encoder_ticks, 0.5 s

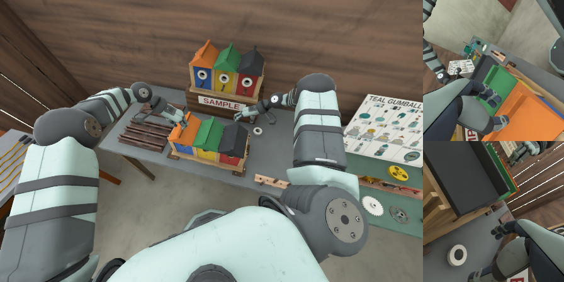R joints 106 33 -21 65 -66 -23 -67, 524 -365 917, 14 9 -99, 43 89 14, 72, tips 12 -3 104, 20 81 105, 5 82 105, -8 34 55. L joints 109 -7 8 51 -59 -52 -69, 536 -29 1015, 14 -10 -99, 58 81 0, 23, tips 12 -22 105, 20 -57 106, 6 -58 106, -9 -34 55. Torso joints 798. Base. Camera 118 -27 1518, 49 -19 -85, -35 -94 0
3250,2427,1806,2791,1302,1788,1283,72,12,-3,104,20,81,105,5,82,105,-8,34,55,3287,1963,2135,2624,1376,1461,1261,23,12,-22,105,20,-57,106,6,-58,106,-9,-34,55,798,0,0,2048

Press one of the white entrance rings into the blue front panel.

2955,2404,2058,2420,1393,1607,1379,72,13,-3,104,20,81,105,5,82,105,-8,33,55,3278,1959,2135,2615,1378,1459,1255,24,12,-21,105,20,-57,106,6,-58,106,-9,-33,55,798,0,0,2048
